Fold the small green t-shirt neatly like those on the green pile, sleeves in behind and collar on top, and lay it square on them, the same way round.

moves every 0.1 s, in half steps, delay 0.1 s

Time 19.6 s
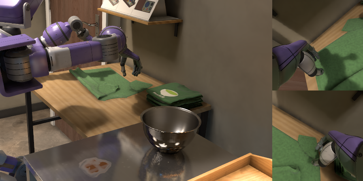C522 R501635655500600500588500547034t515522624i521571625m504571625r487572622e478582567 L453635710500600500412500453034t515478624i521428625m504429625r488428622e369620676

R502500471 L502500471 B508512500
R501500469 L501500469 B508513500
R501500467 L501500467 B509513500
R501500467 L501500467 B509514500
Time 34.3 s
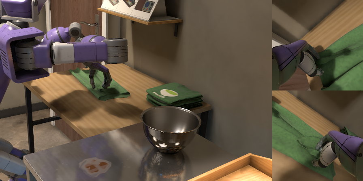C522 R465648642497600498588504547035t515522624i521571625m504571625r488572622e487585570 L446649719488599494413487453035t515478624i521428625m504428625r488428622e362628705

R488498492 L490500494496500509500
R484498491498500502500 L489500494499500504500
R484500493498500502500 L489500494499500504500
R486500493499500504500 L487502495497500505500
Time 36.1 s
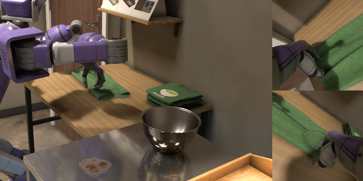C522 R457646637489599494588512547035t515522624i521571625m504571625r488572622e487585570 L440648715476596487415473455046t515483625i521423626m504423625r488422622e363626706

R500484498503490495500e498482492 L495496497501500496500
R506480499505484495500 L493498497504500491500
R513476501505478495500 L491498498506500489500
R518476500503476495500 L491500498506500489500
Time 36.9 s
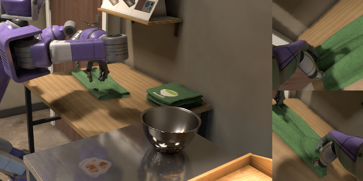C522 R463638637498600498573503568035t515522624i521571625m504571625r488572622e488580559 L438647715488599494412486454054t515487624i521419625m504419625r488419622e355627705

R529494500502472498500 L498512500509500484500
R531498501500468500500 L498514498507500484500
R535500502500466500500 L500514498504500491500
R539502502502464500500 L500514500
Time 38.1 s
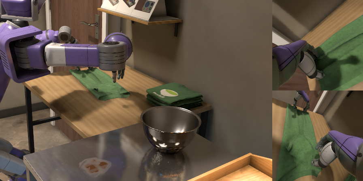C522 R486637638500600500508500600035t515522624i521571625m504571625r488572622e486582540 L438651715500600500412500453054t515487624i521419625m504419625r488418622e346630703

R525502501500466500500 L502474500
R520504500500468500500 L502472498
R518504500500470500500 L501472494500506500500
R518506500502470500500 L500472492500514500500
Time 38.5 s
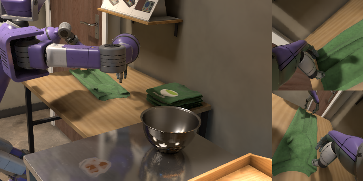C522 R491637639499600500483500599035t515522624i521571625m504571625r488572622e486585542 L438645714500600500411500454054t515487624i521419625m504419625r488418622e348629704

R516510500500470498500 L499472488500518500500
R514512499500472498500e505506521 L498470484500518500500
R512512499500472500500 L496468480500516500500
R510510500500472500500 L495468479500516500500
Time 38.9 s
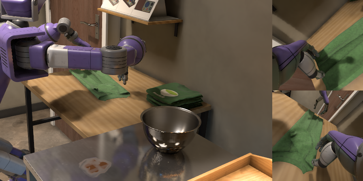C522 R494639639500600500462500593035t515522624i521571625m504571625r488572622e487587546 L438639711500600500406500465054t515487624i521419625m504419625r488418622e349626706

R506508499500482500500 L497480486
R502504500 L499492496
hold
hold
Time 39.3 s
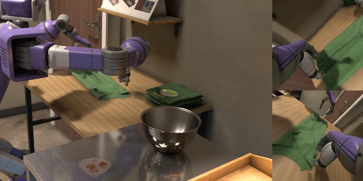C522 R495640638500600500452500588035t515522624i521571625m504571625r488572622e488589549 L437635709500600500405500470054t515487624i521419625m504419625r488418622e350625707

L502500500
R502500498500502500500 L503500497 B500500501
R503500493 L505500497500502500500 B500499503
R502500491500502500500 L509500496500504500500 B500499506
R503500487500504500500 L513500493500504500500 B500498509
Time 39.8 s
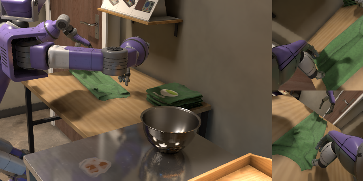C522 R496640638500600500453500588035t515522624i521571625m504571625r488572622e488589548 L437635709500600500405500470054t515487624i521419625m504419625r488418622e350625707

R504500483500504500500 L515500493500504500500 B501498511
R506500480500504500500 L517500492500504500500 B501497512
R505500478500506500500 L520502489500506500500 B501497514
R507500474500508500500 L524500487500508500500 B500496517
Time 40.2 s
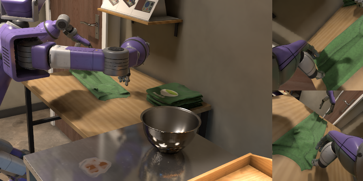C522 R496640638500600500452500588035t515522624i521571625m504571625r488572622e489589548 L437635709500600500404500470054t515487624i521419625m504419625r488418622e351625706

R508500470500508500500 L526500486500508500500 B501496519
R508500470500508500500 L528500486500508500500 B501496520
R510500469498508500500 L529500485500508500500 B501496521
R509500467498508500500 L531500483500508498500 B501495522
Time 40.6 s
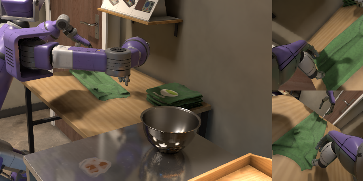C522 R496640638500600501453500588035t515522624i521571625m504571625r488572622e491589547 L438635709500600500404500471054t515487624i521419625m504419625r488418622e351626704

R508500463500510500500e491492461 L531500483500508498500 B501495523
R508502463500510500500 L533500482500510500500 B501495523
R508500463500510500500 L533500482500510500500 B501495524
R508500463500508500500 L533500482500510500500 B501495524
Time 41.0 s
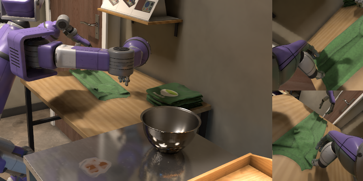C522 R496640638500600500453500588035t515522624i521571625m504571625r488572622e494588547 L437635709500600500404500471054t515487624i521419625m504419625r488418622e351627701

R510500463500508500500 L535500482500510500500 B501495524
R511500465500510500500 L533500482500508500500 B501495524
R511500465500510500500 L531500483500508500500 B501495523
R509500467500508500500 L529500483500508500500 B501495522
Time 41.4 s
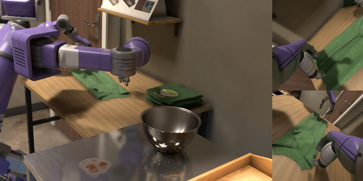C522 R495640638500600500453500588035t515522624i521571625m504571625r488572622e496589546 L438635709500600500404500470054t515487624i521419625m504419625r488418622e352627698

R508500470500508500500 L529500483500508500500 B501495521
R508500472500508500500 L528500486500508500500 B501496520
R506500472500508500500 L524500488500508500500 B501496518
R505500476498506500500 L522500489500506498500 B500497516
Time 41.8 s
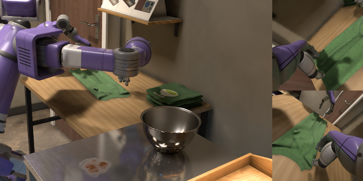C522 R496640639500600500453500588035t515522624i521571625m504571625r488572622e498589546 L437635709499600500405499470054t515487624i521419625m504419625r488418622e352626696

R505500478498504500500 L520500489502506498500 B500497514
R504498483500504500500 L516500490502506500500 B501497512
R505500487500504500500 L513500493500504500500 B501498510
R504500489500504502500 L511500495 B500498508
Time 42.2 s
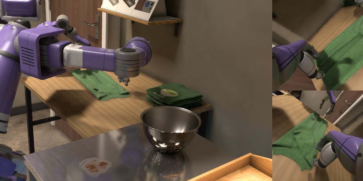C522 R495640638500600500452500588035t515522624i521571625m504571625r488572622e500589546 L437635709500600500404500471054t515487624i521419625m504419625r488418622e352626694

R500500492 L505500497500502500500 B500499505
hold
L502500500
hold
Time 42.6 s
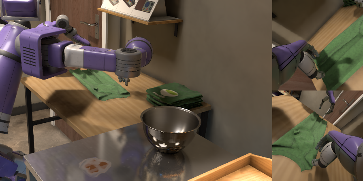C522 R495640638500600500452500588035t515522624i521571625m504571625r488572622e500589546 L437635709500600500405500470054t515487624i521419625m504419625r488418622e352626693

hold
hold
Le491488506
Le478464519
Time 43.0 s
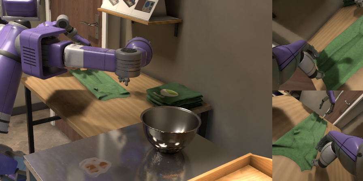C522 R495640639500600500452500588035t515522624i521571625m504571625r488572622e500589546 L437635709500600500404500470054t515487624i521419625m504419625r488418622e352626693

Le467448526
Le467442526
Le468442521
Le473440518
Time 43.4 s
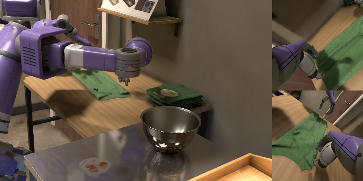C522 R495640639500600500452500588035t515522624i521571625m504571625r488572622e500589546 L437635709500600501404500470054t515487624i521419625m504419625r488418622e346617698

Le477440515
Le478438513
Le484440510
Le485440507
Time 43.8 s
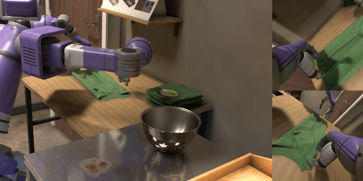C522 R495640639500600500452500588035t515522624i521571625m504571625r488572622e500589546 L437635709500600500404500470054t515487624i521419625m504419625r488418622e341604701

Le489452505
hold
hold
hold
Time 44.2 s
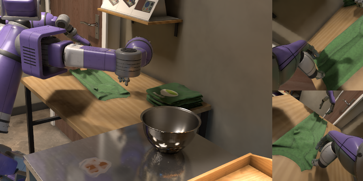C522 R495640639500600500452500588035t515522624i521571625m504571625r488572622e500589546 L437635709500600500405500470054t515487624i521419625m504419625r488418622e339595702

hold
Rt500502500i500498500m500498500r500498500 L505500485500514500500t500495500i500503500m500503500r500503500
Rt500504500i500499500m500499500 L511500469500526500500t500493500i500509500m500509500r500509500
Rt500501500m500498500 L514500460500532500500i500512500m500511500r500511500
Rt500503500i500499500 L514500460500532500500t500495500i500505500m500505500r500505500
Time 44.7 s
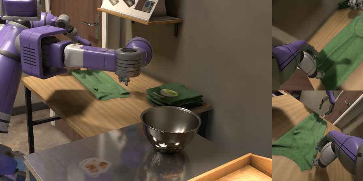C522 R495640639500600500452500588032t515523624i521570625m504570625r488571622e500589546 L438635706500600500402500480047t515484625i521422626m504422625r488422622e340595702

Rt501509498i500495499m500497499 L516500460500532500500t500496500i500504500m500504500r500504500
Rt500501500i500500501m500499500 L515500458500530500500t500496500m500502500e521496502
Rt500506499i500497499m500498499 L515502458500532500500t500496500
Rt499495502i500502501m500501501 L517502457500532500500t500496499i500503499
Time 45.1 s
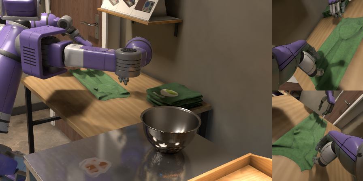C522 R495640639500600500452500588023t516529623i521567625m504568625r488570621e500589546 L441635697500600500400500503034t515478625i521430626m504429625r488429622e344595703

L517502455498532500500t500498500i500501500
Rt500495501 L519502455498530500500
Rm500501500 L519502455500530500500
L518502453500532500500
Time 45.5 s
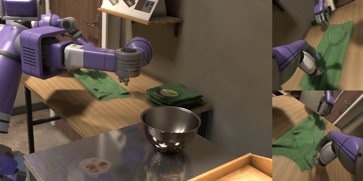C522 R495640639500600500452500588029t515525625i521569626m504569626r488570621e500589546 L445636688500600500403500526030t515475624i521431625m504430625r488430622e349597703

L518502453500532500500
L519502455500532500500
L520502452500532500500
L522504450500530500500
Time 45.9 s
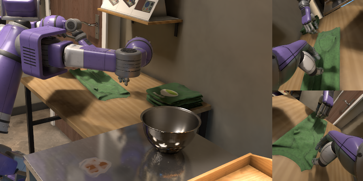C522 R495640639500600500452500588030t515524624i521569626m504570625r488570621e500589546 L449636678500600500412500548030t515475625i521431626m504430625r488430622e357598702

L525508445498528500500e545502490
L526510441500528500500
L529514438500526500500
L532522431500528500500
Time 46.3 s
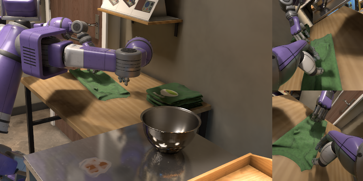C522 R495640639500600500452500588030t515524624i521569626m504570625r488570621e500589546 L453637668500600500423500564030t515475625i521431626m504430625r488430622e367599700

L532526433500528500500
L529524438500526500500
L520524452500526500500
L511522465500526500500
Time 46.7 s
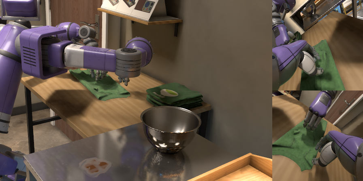C522 R495640639500600500452500588030t515524624i521569626m504570625r488570621e500589546 L461642652500600500440499580030t515475625i521431626m504430625r488430622e379603694

L502520479500516498500
L497518488e500504500
L494516493500500500500
L492512493
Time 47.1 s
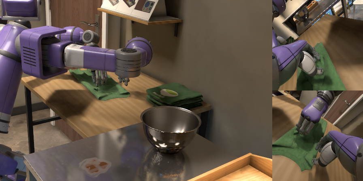C522 R495640639500600500452500588030t515524624i521569626m504570625r488570621e500589546 L462647647500600500450500586030t515475625i521431626m504430625r488430622e383605692

L490514492
L488514492
L487512495
L489510496
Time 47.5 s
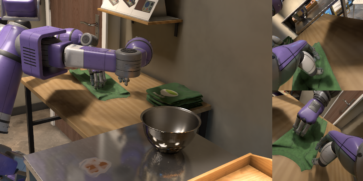C522 R495640639500600500452500588030t515524624i521569626m504570625r488570622e500589546 L460650645500600500450500586030t515475625i521431626m504430625r488430622e381606692

L493506495
L495502497
L499492494
L502482489
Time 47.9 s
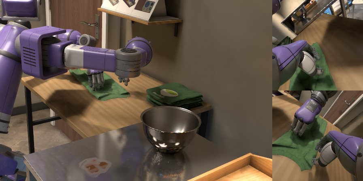C522 R495640639500600500452500588030t515524624i521569626m504570625r488570621e500589546 L458651645500600500450500586030t515475625i521431625m504430625r488430622e380607693

R500502500 L505474485
R500506500502500502500 L506476482
R502510498 L507486478
R502510498502500502500 L509496477502500502500
